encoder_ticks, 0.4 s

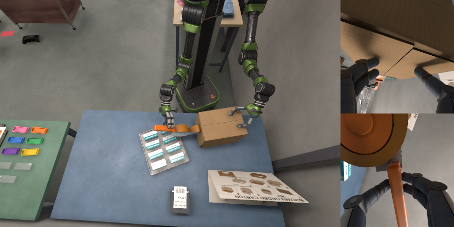R joints 47 8 109 12 -64 -46, 573 -599 1014, 98 -22 -2, 11 42 90, 16, tips 0 -18 145, 12 14 146, -12 15 146. L joints -25 41 71 16 -61 -136, 689 -196 1007, -5 -72 -70, 100 1 -9, 63, tips 0 40 145, 12 -40 146, -12 -40 147. Torso joints 589. Base. Camera 882 -696 1910, -40 14 -91, 39 92 -3
2579,2136,3286,2189,1316,1520,16,0,-18,145,12,14,146,-12,15,146,1764,2518,2856,2228,1356,500,63,0,40,145,12,-40,146,-12,-40,147,589,0,0,2048

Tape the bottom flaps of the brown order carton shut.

2573,2137,3292,2212,1283,1558,1,0,4,135,12,-1,139,-12,0,139,1764,2517,2839,2227,1362,495,68,0,45,146,12,-41,147,-12,-40,147,588,0,0,2048
